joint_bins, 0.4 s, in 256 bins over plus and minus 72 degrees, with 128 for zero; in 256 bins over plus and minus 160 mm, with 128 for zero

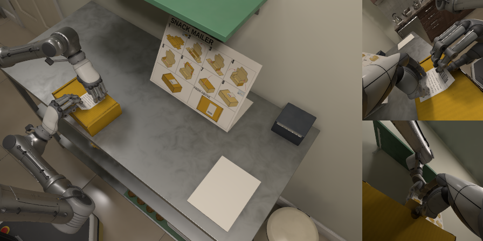R joints 21 21 -80 110 95 91 -92, 507 -12 956, 95 -9 -31, 31 -3 95, 20, tips 15 30 135, 24 66 136, 7 66 135, -11 67 131. L joints 42 19 -41 94 69 -80 -36, 575 -25 937, -5 0 -100, 9 100 0, 31, tips 15 -27 134, 25 -76 136, 6 -74 135, -11 -75 132. Torso joints 849. Base. Camera 244 -735 1872, 41 33 -85, 62 -79 0

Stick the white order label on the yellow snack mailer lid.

120 131 119 139 117 134 121 40 129 131 128 128 128 128 127 128 128 128 128 128 128 128 128 128 128 128 128 89 128 128 128 128 128 128 128 127 128 128 128 128 128 128 128 128
